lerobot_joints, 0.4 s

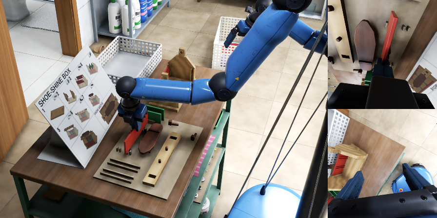R joints -5 -18 134 0 -91 -136, 398 -185 201, 42 4 -91, -56 -78 -29, 94. L joints 29 20 72 15 -97 75, 513 391 89, 5 -26 -97, 98 21 0, 5. Torso joints 831. Base. Camera -273 1386 1152, 44 -66 -61, -83 -56 1
{"right_j1.pos": -5.2, "right_j2.pos": -18.0, "right_j3.pos": 133.8, "right_j4.pos": 0.2, "right_j5.pos": -90.8, "right_j6.pos": -136.1, "right_grip.pos": 100, "left_j1.pos": 28.9, "left_j2.pos": 20.5, "left_j3.pos": 72.0, "left_j4.pos": 14.6, "left_j5.pos": -96.7, "left_j6.pos": 74.6, "left_grip.pos": 5, "t1.pos": 831.4, "forward.pos": 0.0, "left.pos": 0.0, "turn_left.pos": 0.0}

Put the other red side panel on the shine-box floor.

{"right_j1.pos": -5.1, "right_j2.pos": -18.1, "right_j3.pos": 133.8, "right_j4.pos": 0.3, "right_j5.pos": -90.8, "right_j6.pos": -136.2, "right_grip.pos": 100, "left_j1.pos": 24.0, "left_j2.pos": 14.4, "left_j3.pos": 92.1, "left_j4.pos": 15.8, "left_j5.pos": -108.1, "left_j6.pos": 83.3, "left_grip.pos": 0, "t1.pos": 831.3, "forward.pos": 0.1, "left.pos": 0.0, "turn_left.pos": 0.0}
